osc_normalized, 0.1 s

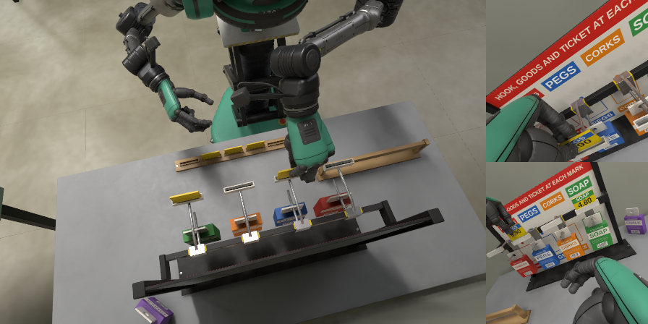R 414 -238 987, 23 87 -44, 96 -27 -3, 51, tips 15 14 124, 24 80 125, 7 79 125, -10 40 66, -22 40 59. L 650 -75 1071, 6 -1 -100, -99 -12 -6, 0, tips 14 -39 125, 24 -52 126, 6 -54 125, -10 -43 56, -22 -42 51. Base. Camera 832 -211 1605, -38 5 -92, 21 98 -3

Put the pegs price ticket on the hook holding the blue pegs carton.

[0.000, 0.000, 0.000, 0.000, 0.000, 0.000, -0.06, 0.000, 0.000, 0.000, 0.000, 0.000, 0.000, 0.000, 0.000, 0.000, 0.000, 0.000, 0.000, 0.000, 0.000, 0.000, 0.001, -0.004, -0.023, 0.000, 0.000, 0.000, 1.00, 0.000, 0.000, 0.000, 0.000, 0.000, 0.000, 0.000, 0.000, 0.000, 0.000, 0.000, 0.000, 0.000, 0.000, 0.000, 0.000, 0.000, 0.000]
